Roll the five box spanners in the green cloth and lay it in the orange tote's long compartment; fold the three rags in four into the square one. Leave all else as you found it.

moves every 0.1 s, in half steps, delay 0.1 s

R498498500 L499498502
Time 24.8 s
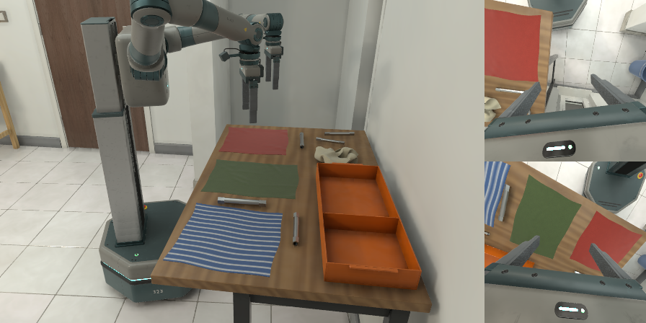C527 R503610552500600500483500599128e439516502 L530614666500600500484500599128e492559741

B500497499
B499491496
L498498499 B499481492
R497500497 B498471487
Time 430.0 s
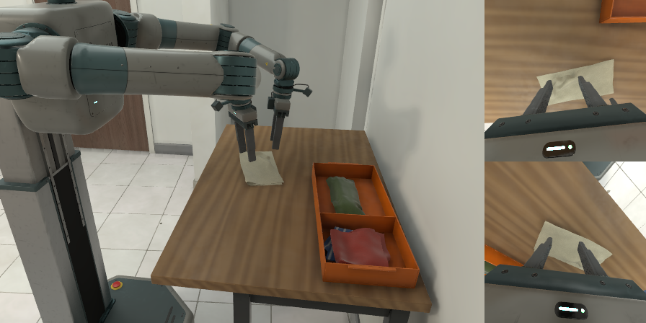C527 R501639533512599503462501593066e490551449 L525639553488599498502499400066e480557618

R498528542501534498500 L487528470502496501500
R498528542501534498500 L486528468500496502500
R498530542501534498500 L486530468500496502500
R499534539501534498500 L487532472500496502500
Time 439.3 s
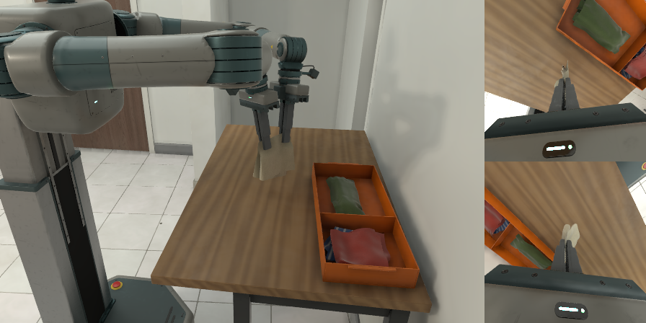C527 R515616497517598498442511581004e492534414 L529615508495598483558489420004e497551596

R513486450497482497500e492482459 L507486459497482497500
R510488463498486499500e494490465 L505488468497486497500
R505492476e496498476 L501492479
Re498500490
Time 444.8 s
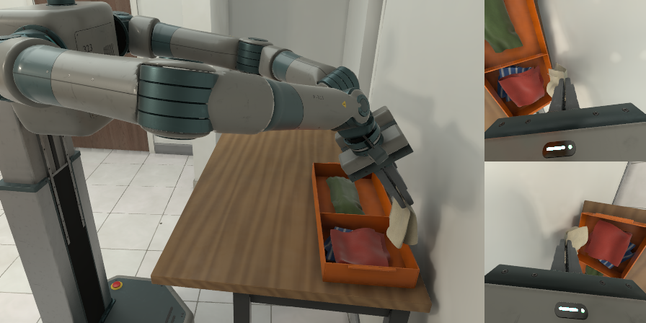C527 R586611418560580506420559511004e475537369 L588611435556580479580441488004e505554522

R519494495497494497500 L516496498497492497500
R527498492497492495500 L521498495499490494500
R527510492499490494500 L521510493499490494500
R523526492e510524516 L519526495501490494500
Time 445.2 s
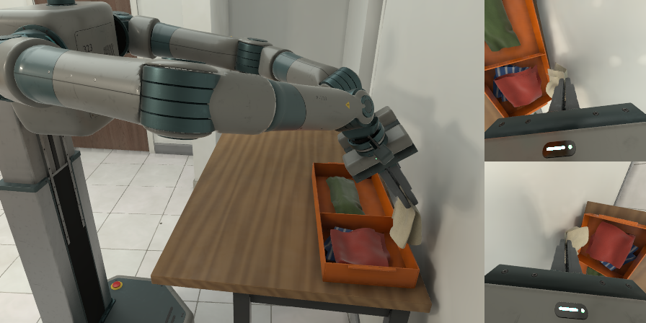C527 R589611417561579507420560508004e476538370 L591611434558579480580440492004e504554518

R516540496499494496500 L512542497
R508550500 L506550501
R500552502 L499552504
R499548502 L497550505
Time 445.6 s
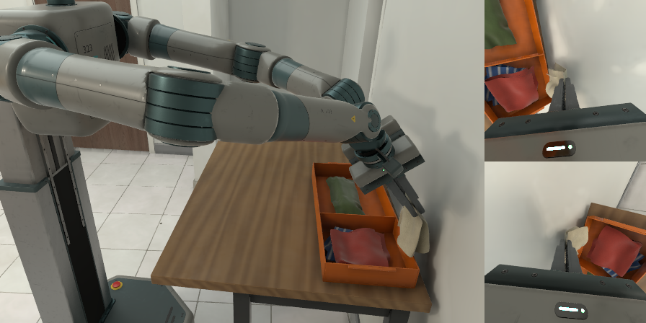C527 R592618416562578509421561505004e477542372 L593617433560578482579439495004e502558514

R496540501 L497540505
R496530501 L497532503
R496518501 L497518503
hold
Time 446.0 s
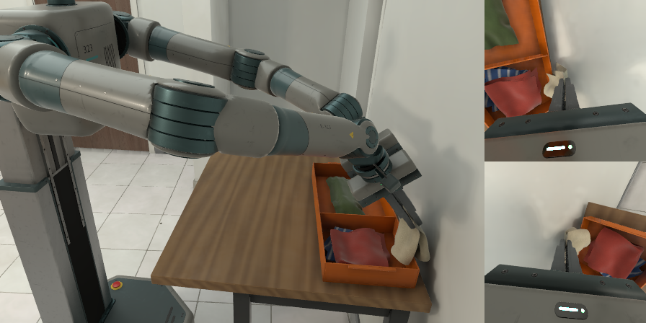C527 R592624416562578509421562505004e477546372 L593624433560578482579438495004e501561513

hold
hold
hold
hold
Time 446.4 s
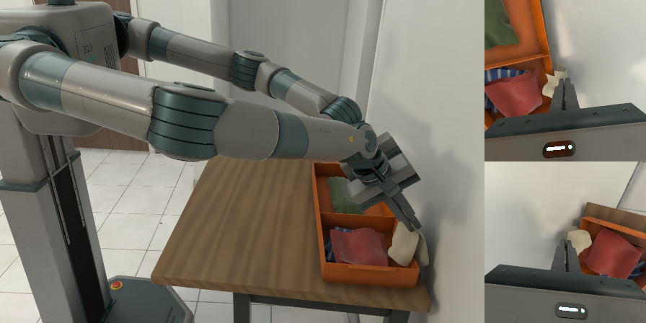C527 R592625416562578509421562505004e477546372 L593625433560578482578438495004e501562513

hold
R497496505 L498496507
L498496509
hold
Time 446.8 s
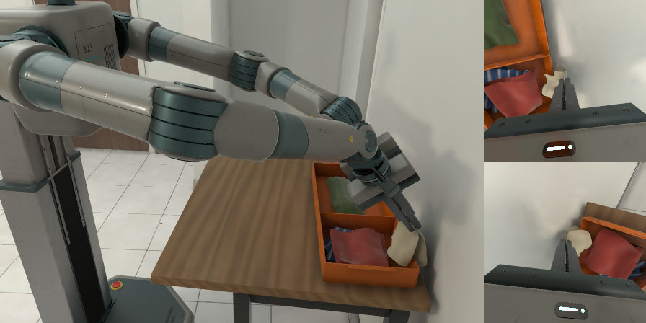C527 R592625416562578509421562505004e477546373 L593625433560578482579438495004e501562514

hold
L497498505
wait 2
R490498500500500500500 L488500503
R484500500 L482502504
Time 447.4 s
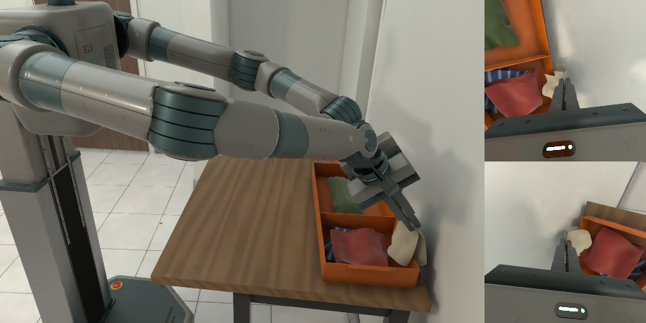C527 R592625416562578509421562505004e477546373 L593625434560578482579438495004e502562514

R474502502 L472504505
R466506504 L465508506e504504518
R456510506 L457512508
R450514508500500500500 L453514511500500502500
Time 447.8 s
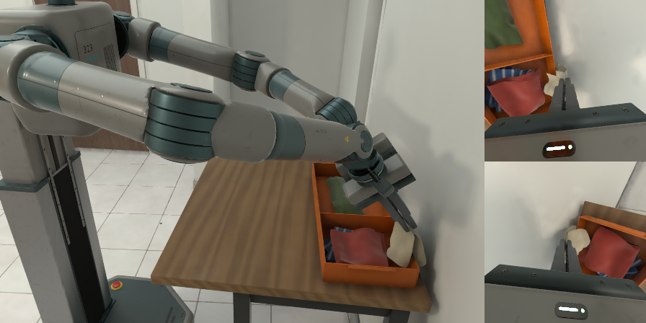C527 R589626416562578509421562505004e475546370 L590626434560578482578438495004e503563518

R448516508500502500500 L451516512500502502500
R448516508 L451516510
R448518508e488506482 L451520512500502502500
R450520508500504502500 L451520510500502502500
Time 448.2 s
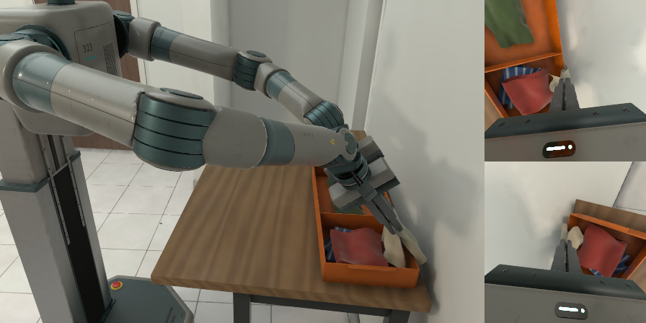C527 R581629417562578509422562506004e472547365 L582629435560578482579438494004e504564524

R450524508 L453522511500502502500
R452526507500504502500 L455524511500504502500
R452528507499504504500 L457528508
R454528507 L457530508501504504500
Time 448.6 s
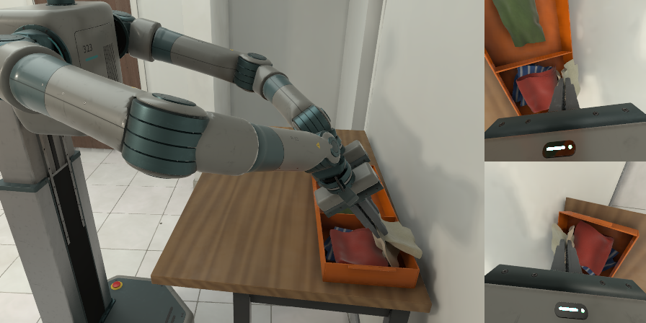C527 R574632418562578508421561508004e470549362 L575632436559579481579439493004e504567528

R454528507499504504500 L457530510
R454528507499504504500 L459528510501502506500
R456528506499504506500 L459528510501502506500
R456528506 L459528510501502506500
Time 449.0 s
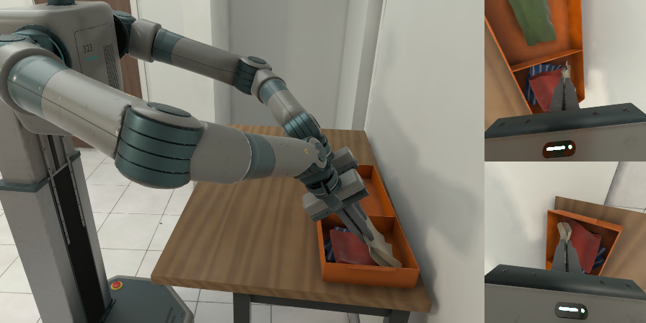C527 R567637419560580507420559510004e468552361 L569637437557580480580441491004e503570531

R458528506500502508500 L461528509499502506500e498512509
R458528506500502508500 L461528509500502508500
R460526505500502508500 L463526509502502508500
R462524505500502508500 L465524508502502508500
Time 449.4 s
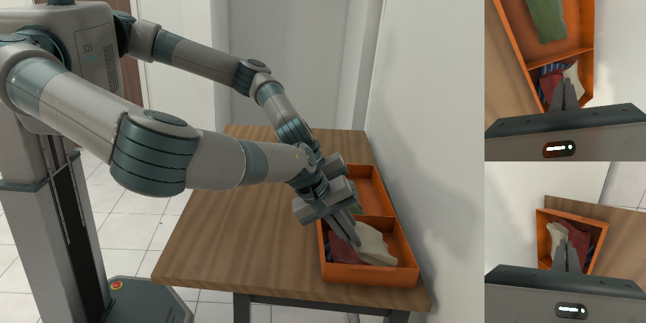C527 R562641420557582506418556511004e467553360 L564642438554582479582444490004e503572533

R468520505 L471520507501502506500
R476516504501502506500 L479516505501500506500
R484510502 L487510505501500504500
hold
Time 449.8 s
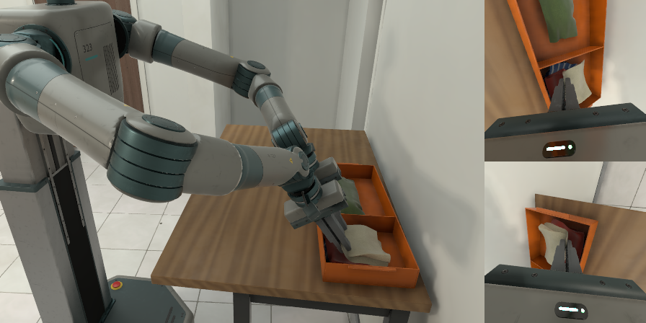C527 R557645421555584506416554512004e467555359 L559645438551584479584446489004e503574533

hold
hold
hold
hold
R498498500500500500511 L499496504500500500512
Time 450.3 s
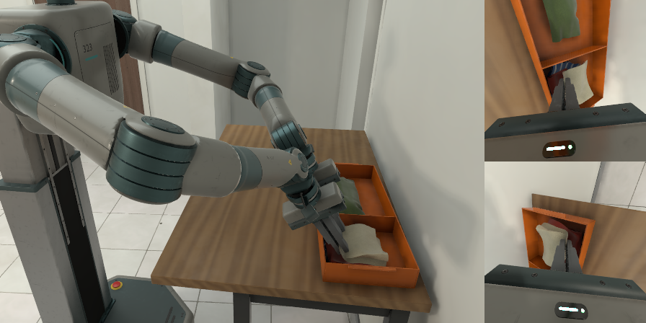C527 R557645421554584507416553512004e466555359 L559646438550584479584447489004e503574533

hold
hold
L496496501
R495494503 L494494501
R492486502 L490488502
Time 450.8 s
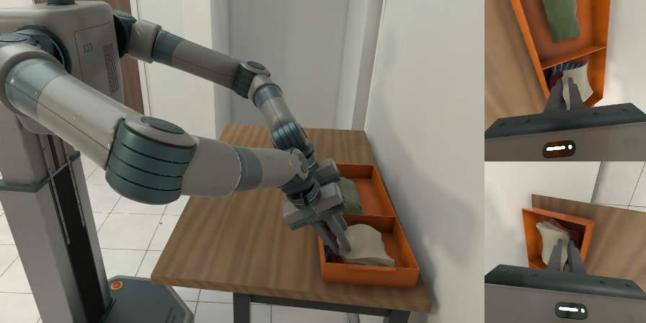C527 R557646421554584507416553512015e466555359 L559646439550584479584447489016e503574534

R486476501 L487478505
R480466501 L480468509
R471456501e492472485 L474456512500502500500e501504520
R465444498 L466444514500506500500e502502526
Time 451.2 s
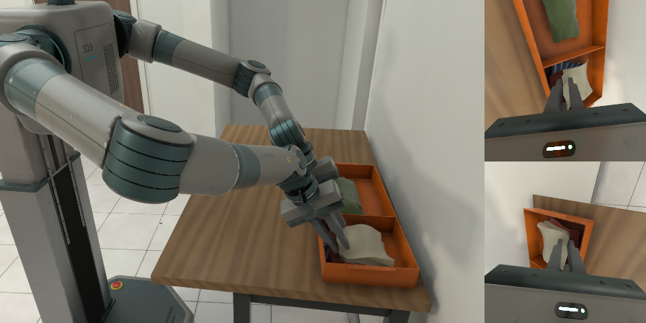C527 R555642420554584507416553512015e465553357 L557642439550584479584447489016e503573536

R460428497498500500525 L461428516500512500525
R456412498 L459412516500518500500
R456402498500500500540 L458400514500522500540
R458398498500500500530 L460398514500524500529
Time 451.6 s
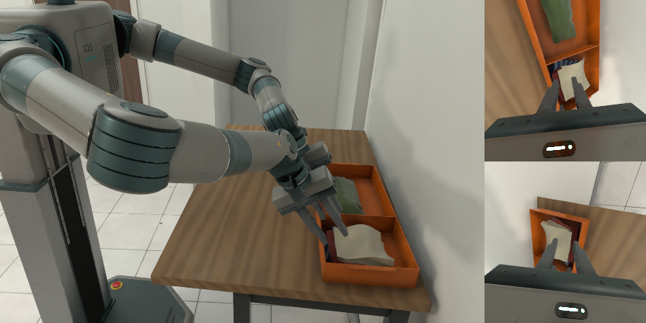C527 R549631420554584506416553512054e461545352 L551632441549584476583447483054e505570542

R469414499 L469414509500520500500
R480444501 L481446507500514502500
L491472504
hold
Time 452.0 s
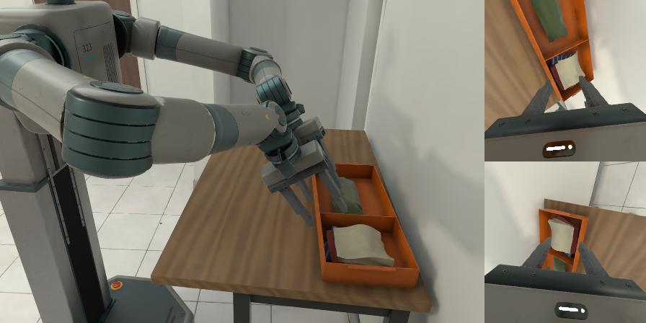C527 R544619419554584506416554512070e458539349 L547619442546584471581447475070e506564546

hold
hold
hold
R487490499500500502540 L488492511504502499540e503488503
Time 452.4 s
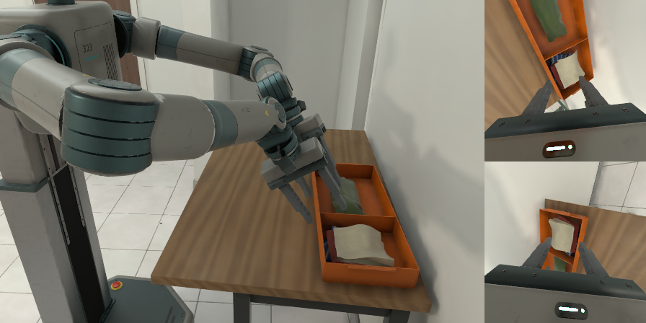C527 R544619419554584506416553512070e458539349 L547619442545584471581448474070e506564547

R477484497499500504540 L480486521506506501540
R461474493500500508538e487472491 L466474537511510502540
R446464490499500513500e482468486 L456464548515514503520
R433456487499500515500e475460481 L442456559519518504500
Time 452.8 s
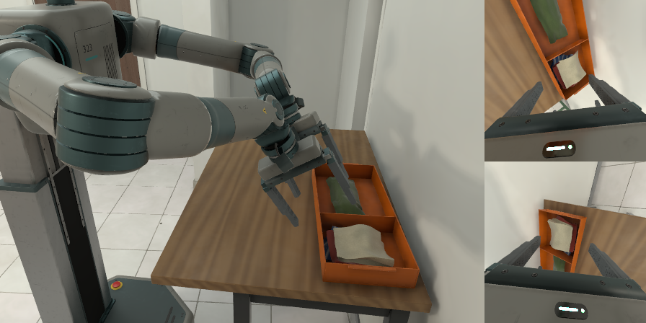C527 R541617418552585506415551512128e456536347 L544617446544585473580449470128e507561550

R423450488500500516500 L436450567522520505500
R418450485500500518500 L431450572524522507500
R416448485500500518500 L429450573525524509500
R420450484500502518500 L433452572523522509500
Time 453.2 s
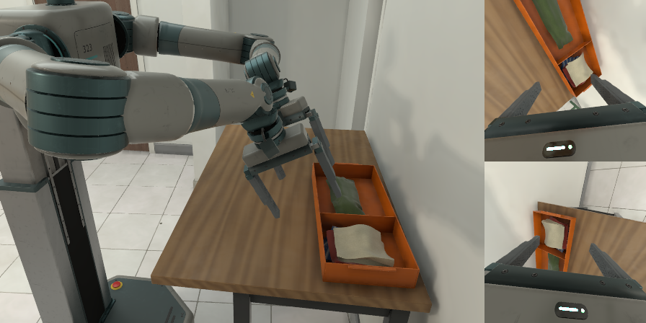C527 R529609416545589506411544512128e450530343 L534609456540589478577455456128e508553556

R427454487500500516500 L437454564520522507500
R440462490499500515500 L448462556516518506500
R451470493498500511500 L459470543514514505500e499468523
L474482529e499476515
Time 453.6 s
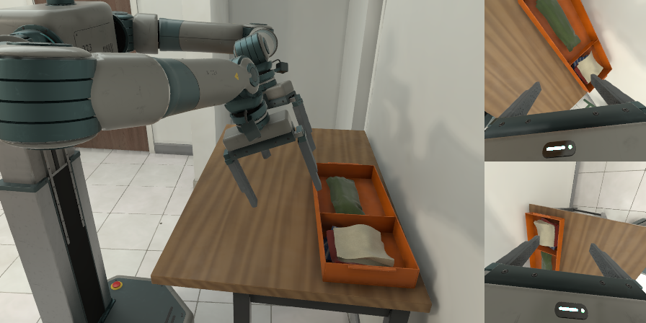C527 R518603413537593506408536512128e445526340 L525603465534592483573462443128e508547561

R484490500 L487490513505504503500
L493496506
R496498501500500502500
hold
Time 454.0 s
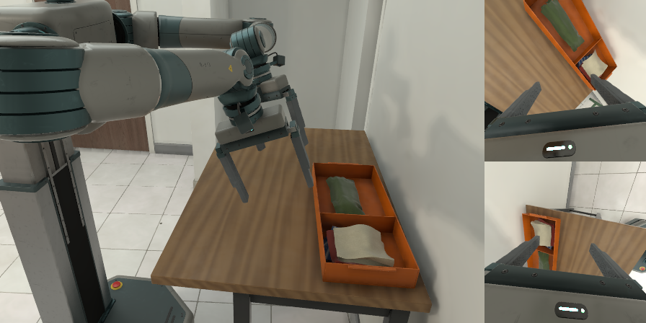C527 R516601413535593506407534513128e445525340 L523601467533593485572465440128e508544562

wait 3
L499498502
hold
R501498504
hold
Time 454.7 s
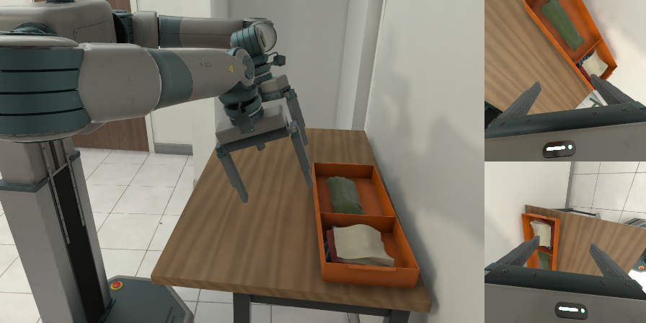C527 R516601413535594506407534513128e444525340 L523601467532593485572465440128e508544562

hold
L499500502
hold
hold
L498498500
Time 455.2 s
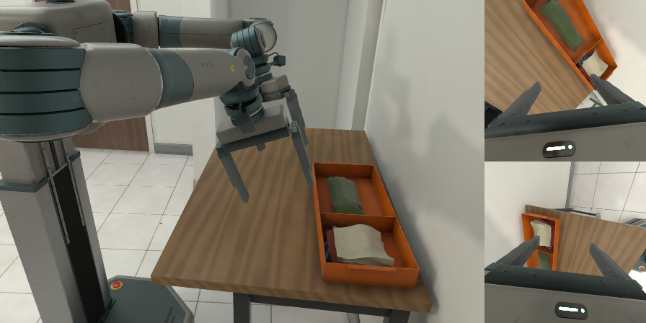C527 R516601413535594506407534513128e445525340 L523601467532593485572465440128e508545562

hold
hold
hold
hold
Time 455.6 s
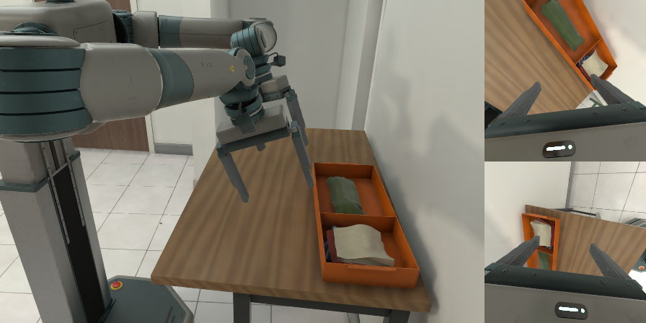C527 R516601413535594506407534513128e445525340 L523601467532593485572465440128e508545562

hold
hold
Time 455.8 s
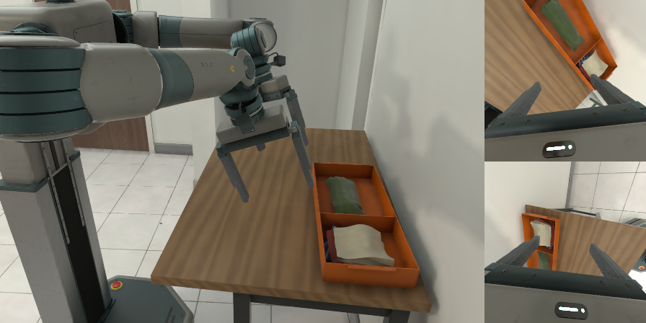C527 R516601413535594506407534513128e445525340 L523601467532593485572465440128e508544562

hold
L499498502
done
